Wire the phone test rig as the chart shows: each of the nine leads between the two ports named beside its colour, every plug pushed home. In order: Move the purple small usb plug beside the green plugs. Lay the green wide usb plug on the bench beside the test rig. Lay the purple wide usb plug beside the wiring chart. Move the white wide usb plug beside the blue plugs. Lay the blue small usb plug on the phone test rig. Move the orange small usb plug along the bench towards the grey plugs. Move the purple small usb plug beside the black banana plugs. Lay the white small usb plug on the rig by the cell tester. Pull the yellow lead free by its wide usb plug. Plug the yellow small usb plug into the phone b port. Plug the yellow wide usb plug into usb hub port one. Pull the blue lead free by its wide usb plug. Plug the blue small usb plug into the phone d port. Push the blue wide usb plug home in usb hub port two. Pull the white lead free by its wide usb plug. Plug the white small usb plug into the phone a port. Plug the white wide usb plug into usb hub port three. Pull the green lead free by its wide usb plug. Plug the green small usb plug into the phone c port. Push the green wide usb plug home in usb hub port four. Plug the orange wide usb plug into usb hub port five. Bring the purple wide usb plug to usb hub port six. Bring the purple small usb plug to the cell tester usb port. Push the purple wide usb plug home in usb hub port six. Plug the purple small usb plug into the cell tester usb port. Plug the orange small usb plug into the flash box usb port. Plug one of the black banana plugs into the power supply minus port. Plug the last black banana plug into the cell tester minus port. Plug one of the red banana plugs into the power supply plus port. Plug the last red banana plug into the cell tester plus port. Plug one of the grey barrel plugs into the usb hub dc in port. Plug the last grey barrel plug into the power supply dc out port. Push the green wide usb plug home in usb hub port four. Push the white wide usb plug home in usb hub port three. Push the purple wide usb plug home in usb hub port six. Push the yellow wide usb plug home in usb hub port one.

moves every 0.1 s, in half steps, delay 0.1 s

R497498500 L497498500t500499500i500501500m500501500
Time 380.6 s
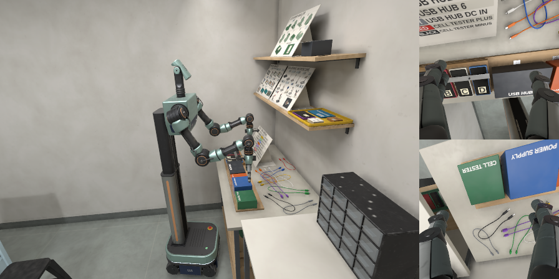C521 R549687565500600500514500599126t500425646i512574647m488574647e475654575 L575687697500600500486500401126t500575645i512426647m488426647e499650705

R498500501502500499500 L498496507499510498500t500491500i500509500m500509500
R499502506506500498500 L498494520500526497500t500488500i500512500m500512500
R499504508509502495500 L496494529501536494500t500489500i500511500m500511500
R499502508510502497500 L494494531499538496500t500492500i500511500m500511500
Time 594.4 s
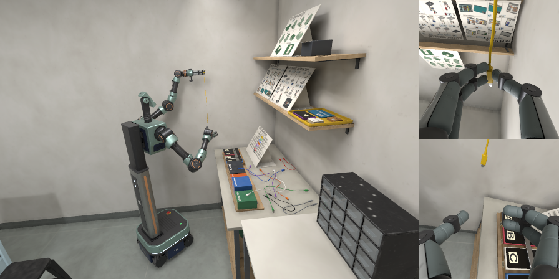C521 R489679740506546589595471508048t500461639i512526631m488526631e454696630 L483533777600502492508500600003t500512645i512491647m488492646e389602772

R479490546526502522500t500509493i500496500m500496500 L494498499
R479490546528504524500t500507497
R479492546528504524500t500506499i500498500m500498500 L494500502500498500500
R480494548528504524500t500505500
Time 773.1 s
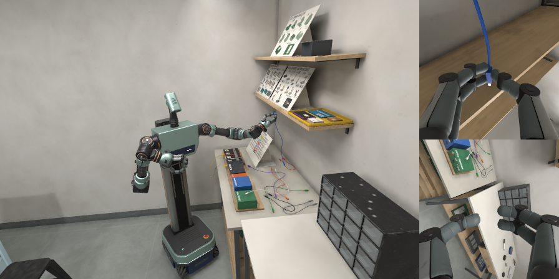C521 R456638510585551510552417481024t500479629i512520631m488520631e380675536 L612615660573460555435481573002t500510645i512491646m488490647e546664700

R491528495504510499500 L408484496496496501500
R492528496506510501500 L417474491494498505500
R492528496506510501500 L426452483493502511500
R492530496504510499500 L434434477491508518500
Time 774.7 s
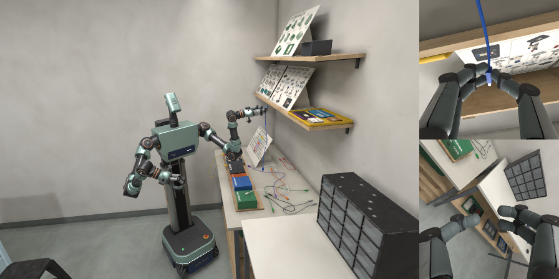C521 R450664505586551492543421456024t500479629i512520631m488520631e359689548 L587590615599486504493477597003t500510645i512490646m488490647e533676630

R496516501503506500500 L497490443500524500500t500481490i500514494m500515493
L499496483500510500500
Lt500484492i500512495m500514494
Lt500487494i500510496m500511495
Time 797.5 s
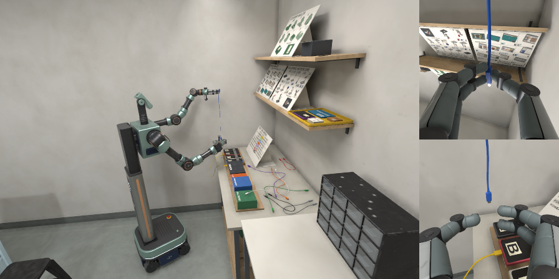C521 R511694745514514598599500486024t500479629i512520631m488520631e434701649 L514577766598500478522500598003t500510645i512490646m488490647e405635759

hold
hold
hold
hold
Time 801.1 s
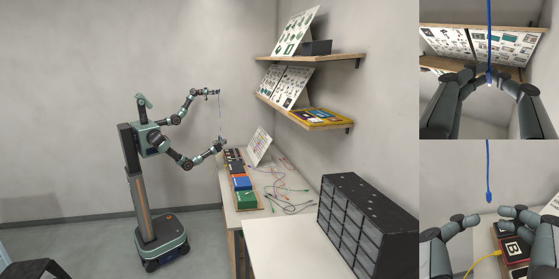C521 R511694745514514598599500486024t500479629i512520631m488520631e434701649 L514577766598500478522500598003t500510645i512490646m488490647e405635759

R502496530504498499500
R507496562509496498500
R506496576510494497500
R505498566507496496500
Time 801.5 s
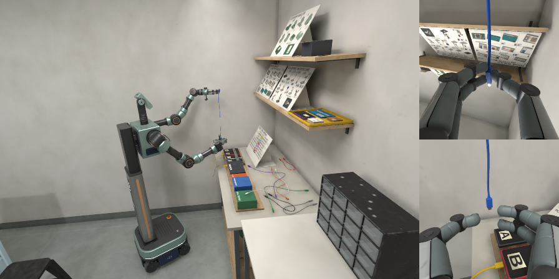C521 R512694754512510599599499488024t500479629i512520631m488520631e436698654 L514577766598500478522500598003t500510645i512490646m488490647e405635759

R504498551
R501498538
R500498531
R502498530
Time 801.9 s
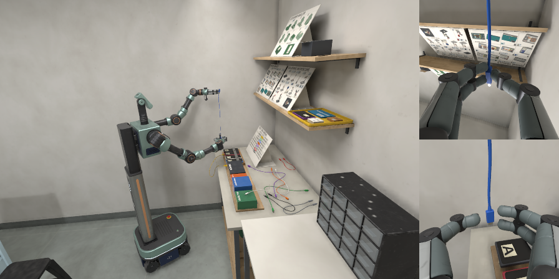C521 R513694764511507599599499490024t500479629i512520631m488520631e439691662 L514577766598500478522500598003t500510645i512490646m488490647e405635759

R499498521
hold
hold
hold
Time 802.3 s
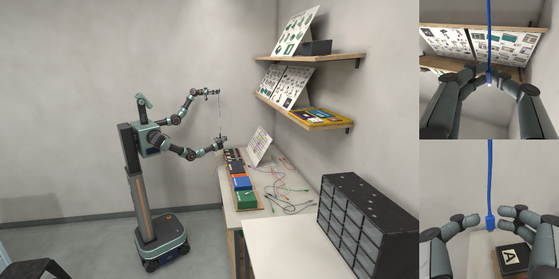C521 R514695768511507599599499489024t500479629i512520631m488520631e441688665 L514577766598500478522500598003t500510645i512490646m488490647e405635759

hold
hold
hold
R497498497
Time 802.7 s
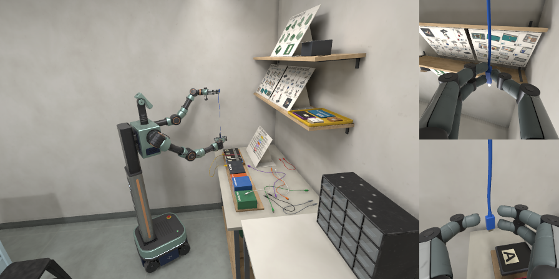C521 R514694768511507599599498489024t500479629i512520631m488520631e441688665 L514577766598500478522500598003t500510645i512490646m488490647e405635759

hold
R497496497
hold
hold
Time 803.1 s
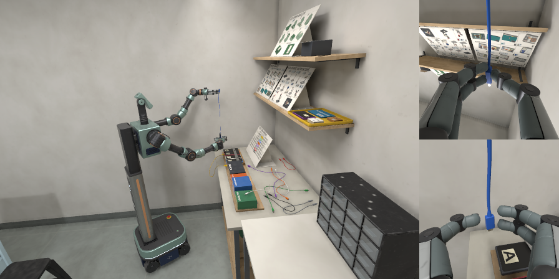C521 R514695768511507599599499489024t500479629i512520631m488520631e441688665 L514577766598500478522500598003t500510645i512490646m488490647e405635759

hold
hold
hold
hold
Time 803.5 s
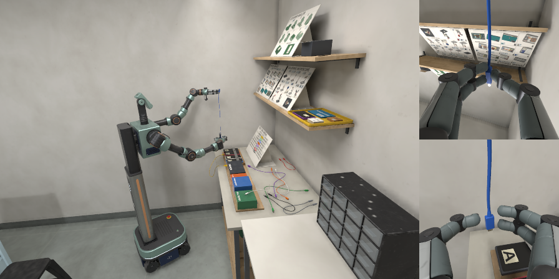C521 R514694768511507599599499489024t500479629i512520631m488520631e441688665 L514577766598500478522500598003t500510645i512490646m488490647e405635759

hold
hold
hold
hold
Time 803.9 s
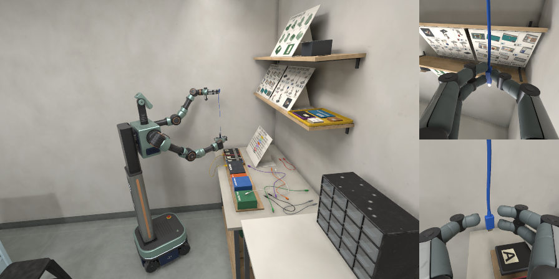C521 R514694768511507599599498489024t500479629i512520631m488520631e441688665 L514577766598500478522500598003t500510645i512490646m488490647e405635759

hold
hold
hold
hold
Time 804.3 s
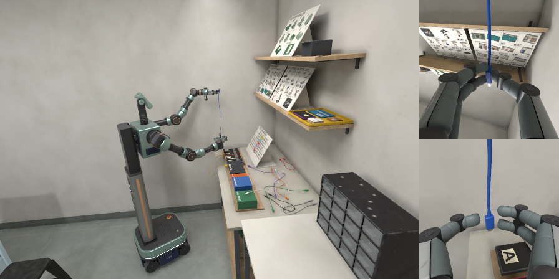C521 R514694768511507599599499489024t500479629i512520631m488520631e441688665 L514577766598500478522500598003t500510645i512490646m488490647e405635759

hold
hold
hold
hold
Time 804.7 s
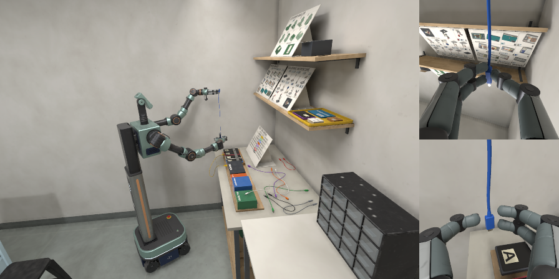C521 R514694768511507599599499489024t500479629i512520631m488520631e441688665 L514577766598500478522500598003t500510645i512490646m488490647e405635759

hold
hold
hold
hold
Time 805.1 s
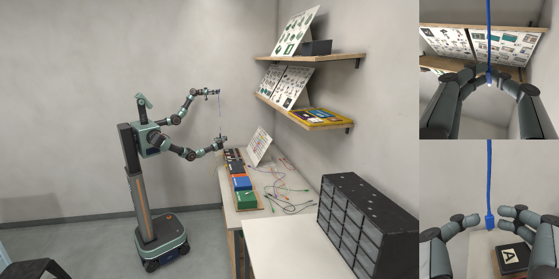C521 R514694768511507599599499489024t500479629i512520631m488520631e441688665 L514577766598500478522500598003t500510645i512490646m488490647e405635759

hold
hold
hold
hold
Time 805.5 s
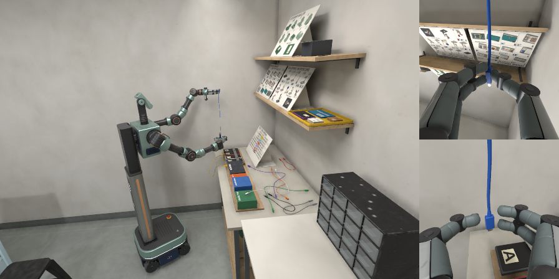C521 R514694768511507599599499489024t500479629i512520631m488520631e441688665 L514577766598500478522500598003t500510645i512490646m488490647e405635759

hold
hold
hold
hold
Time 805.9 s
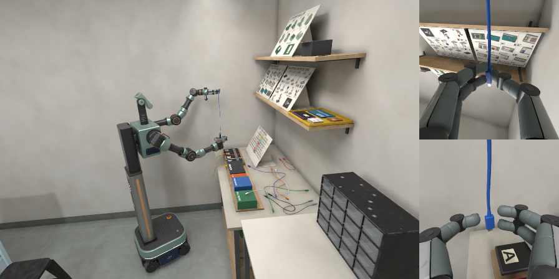C521 R514694768511507599599499489024t500479629i512520631m488520631e441688665 L514577766598500478522500598003t500510645i512490646m488490647e405635759

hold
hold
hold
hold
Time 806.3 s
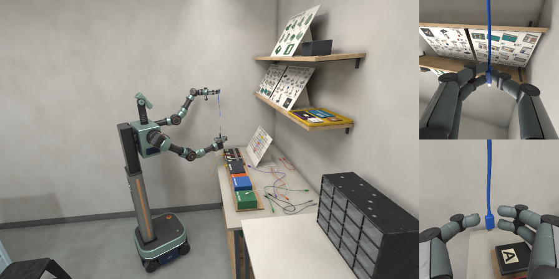C521 R514694768511507599599499489024t500479629i512520631m488520631e441688665 L514577766598500478522500598003t500510645i512490646m488490647e405635759

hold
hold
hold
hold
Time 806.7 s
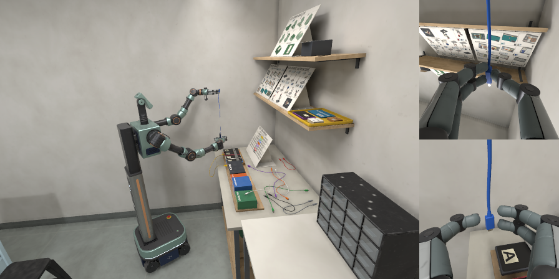C521 R514694768511507599599499489024t500479629i512520631m488520631e441688665 L514577766598500478522500598003t500510645i512490646m488490647e405635759

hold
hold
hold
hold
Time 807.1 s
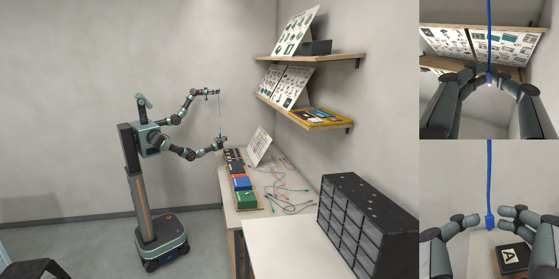C521 R514694768511507599599499489024t500479629i512520631m488520631e441688665 L514577766598500478522500598003t500510645i512490646m488490647e405635759

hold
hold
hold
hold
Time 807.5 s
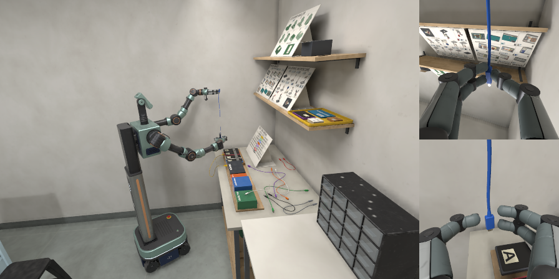C521 R514694768511507599599499489024t500479629i512520631m488520631e441688665 L514577766598500478522500598003t500510645i512490646m488490647e405635759

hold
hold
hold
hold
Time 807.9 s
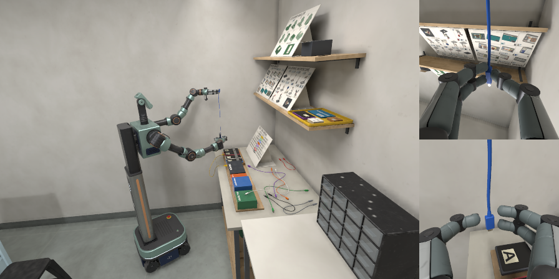C521 R514694768511507599599499489024t500479629i512520631m488520631e441688665 L514577766598500478522500598003t500510645i512490646m488490647e405635759

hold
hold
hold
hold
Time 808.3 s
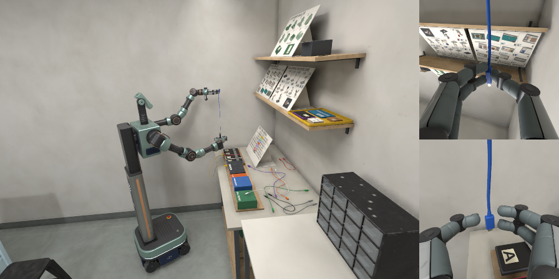C521 R514694768511507599599499489024t500479629i512520631m488520631e441688665 L514577766598500478522500598003t500510645i512490646m488490647e405635759

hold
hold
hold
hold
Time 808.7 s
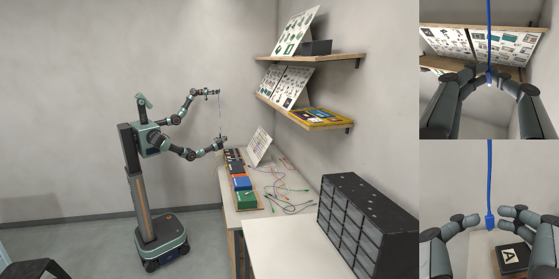C521 R514694768511507599599499489024t500479629i512520631m488520631e441688665 L514577766598500478522500598003t500510645i512490646m488490647e405635759

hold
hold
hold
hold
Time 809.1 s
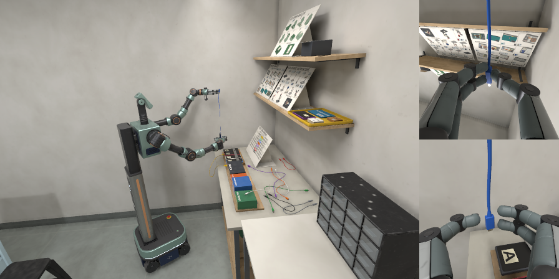C521 R514694768511507599599499489024t500479629i512520631m488520631e441688665 L514577766598500478522500598003t500510645i512490646m488490647e405635759

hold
R497496500t500503500i500497500m500497500
R497496503t500506500i500495500m500495500
Ri500495500m500495500
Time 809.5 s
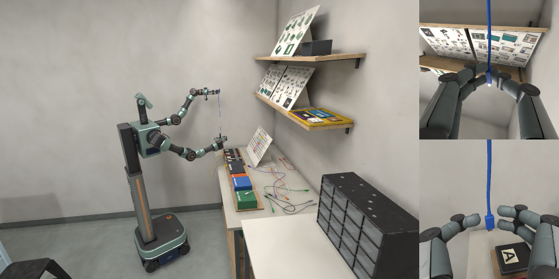C521 R514694768511507599599499489021t500480629i512518631m488518631e441688665 L514577766598500478522500598003t500510645i512490646m488490647e405635759

Rt500504500i500495500m500495500
Rt500503500i500495500m500495500
Rt500503500i500495500m500495500
Rt500503500i500495500m500495500
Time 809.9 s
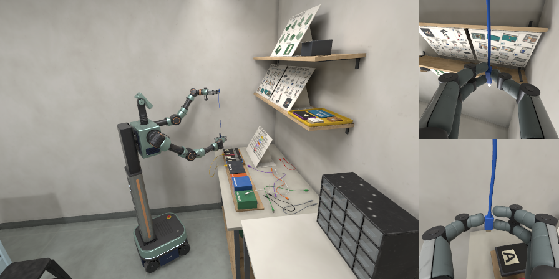C521 R514694768511507599599499489010t500485630i512512631m488513631e441688666 L514577766598500478522500598003t500510645i512490646m488490647e405635759

Rt500499500i500494500m500500499
Rt500501499i500498499m500498499
Rt500504497i500497498m500496498
Rt500508495i500496496m500493497
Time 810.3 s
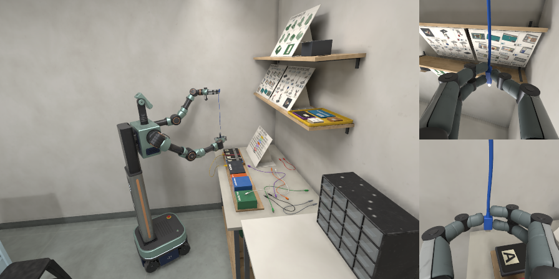C521 R514694768511507599599499489008t500485630i512509631m488511631e441688666 L514577766598500478522500598003t500510645i512490646m488490647e405635759

Rt500511493i500492495m500491495
Rt500512493i500491495m500490495
hold
hold
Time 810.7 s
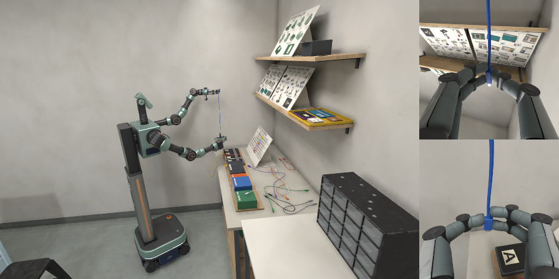C521 R514694768511507599599499489005t500487629i512508630m488510630e441688666 L514577766598500478522500598003t500510645i512490646m488490647e405635759

R494502487491492489500 L494526505502498509500
R490510475483486480500 L493554511503498519500
R487512469481482474500 L494568515502498524500
R486516470481480474500 L493566514502498524500
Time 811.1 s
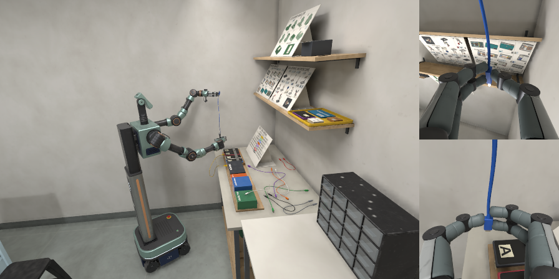C521 R513696765506514599599489496005t500487629i512508630m488510630e442688664 L513585767597508479521501598003t500510645i512490646m488490647e405637759

R487516469478480474500 L492566512502498524500
R487518469478482474500 L492566512500498526500
R487518469480482475500 L491564510499498524500
R486520467478480477500 L491566510499496524500
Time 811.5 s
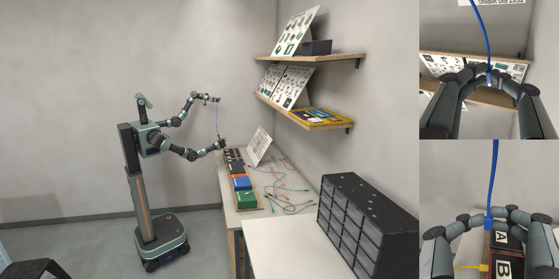C521 R510701759496529596595471513005t500487629i512508630m488510630e444687662 L512600771595526481519504598003t500510645i512490646m488490647e405641760

R487520466478480477500 L492566509499496524500
R487522466478480477500 L491566508500496526500
R487522466478480477500 L489566509499496524500
R489520465478480477500 L488566507499496524500
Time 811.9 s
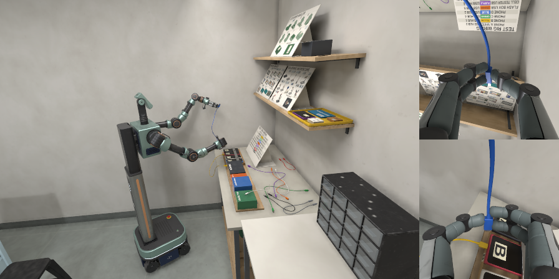C521 R508706752489545589586459531005t500487629i512508630m488510630e445687660 L511615773589542483515507599003t500510645i512490646m488490647e405644760

R489522465476480478500 L486568509499494524500
R489522465476480478500 L486566509499494524500
R491520464476480478500 L486566509499494524500
R489522462476480478500 L485568507498494525500
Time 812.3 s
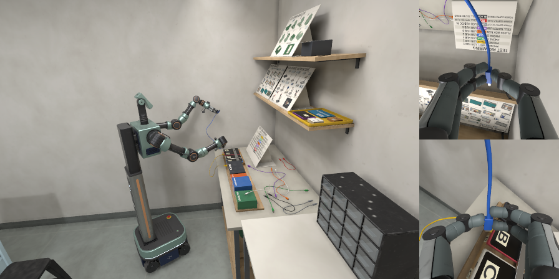C521 R506712744486560578572452550005t500487629i512508630m488510630e446687659 L509629775581557486510510599003t500510645i512490646m488490647e405647759

R489520462476478478500 L484568506498494525500
R491520464478478480500 L484566506499492524500
R493518464478480480500 L484566506501492523500
R492518465476480481500 L484566506498492523500
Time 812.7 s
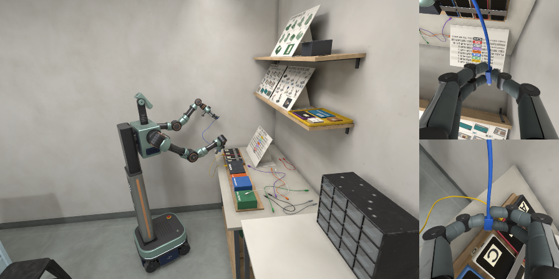C521 R505717736485575565555452568005t500487629i512508630m488510630e445688659 L506645777571570489502513599003t500510645i512490646m488490647e405650758

R492516465475478479500 L482564507498490523500
R493514464476478478500 L481566505501490523500
R493514464478478480500 L480568504501490523500
R493514464476478481500 L480568504501490523500
